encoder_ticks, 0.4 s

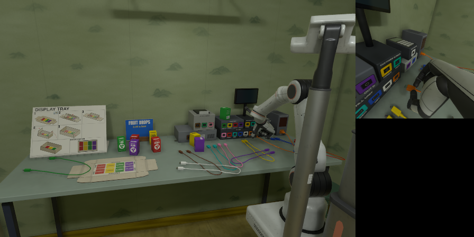R joints 8 15 107 -64 40 108, 708 -177 854, 42 8 -91, 21 -98 1, 3, tips 26 48 154, 26 81 157, 9 64 88, -14 60 79, -31 60 72. Torso joints 344. Base. Camera -563 670 1391, 94 -21 -27, -21 -98 1
2141,2222,3263,1315,2499,3276,3,26,48,154,26,81,157,9,64,88,-14,60,79,-31,60,72,344,0,0,2048

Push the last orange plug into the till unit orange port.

2106,2269,3193,1282,2651,3344,0,28,73,141,31,57,142,9,64,89,-14,62,79,-30,59,73,344,0,0,2048
